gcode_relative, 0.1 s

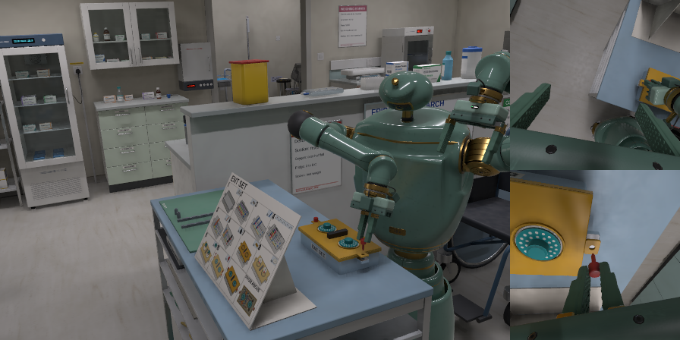R 487 22 112, 40 -5 -91, 13 99 0, 14. L 477 262 388, 41 -17 -90, -38 -93 1, 110. Base. Camera 1574 504 679, -75 -60 -29, -61 79 -5

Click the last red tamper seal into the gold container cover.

T1 G91 G1 X0.4 Y0.0 Z-6.7 A0.0 B0.0 C0.0 S0.0
